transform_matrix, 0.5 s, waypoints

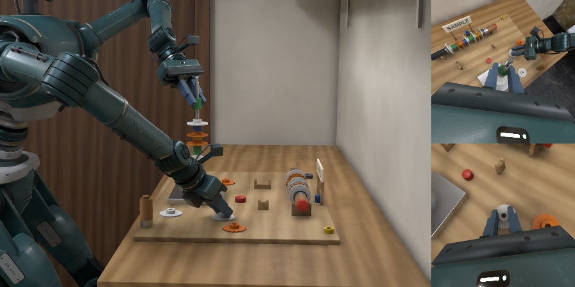R 524 -170 32, 49 50 -71, 71 -70 0, 20. L 447 8 269, 49 -49 -72, -71 -70 -1, 21. Base. Camera 608 -1625 453, -7 98 -18, 100 7 0
right matrix: 0.496 0.714 0.494 0.524 0.506 -0.700 0.504 -0.170 0.706 0.000 -0.708 0.032; gripper: 0.020
left matrix: 0.503 -0.712 0.491 0.447 -0.518 -0.702 -0.488 0.008 0.692 -0.009 -0.722 0.269; gripper: 0.021
base: 0.000 0.000 0.000

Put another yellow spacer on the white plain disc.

right matrix: 0.495 0.715 0.495 0.524 0.505 -0.700 0.505 -0.169 0.707 0.000 -0.707 0.032; gripper: 0.000
left matrix: 0.499 -0.716 0.488 0.446 -0.517 -0.698 -0.495 0.008 0.695 -0.005 -0.719 0.244; gripper: 0.037
